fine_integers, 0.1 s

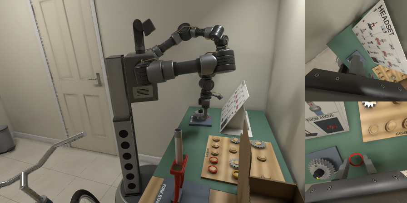R 431 -140 892, 0 0 -100, -37 -93 0, 42. L 631 140 1124, 0 0 -100, 30 -95 0, 0. Base. Camera 79 -1183 1390, 2 94 -33, 100 -5 -8
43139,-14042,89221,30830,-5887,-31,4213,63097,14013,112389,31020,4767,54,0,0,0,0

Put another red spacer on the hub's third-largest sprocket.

43846,-8124,89218,30869,-5678,-36,3073,63084,13978,112393,31019,4765,55,0,0,0,4
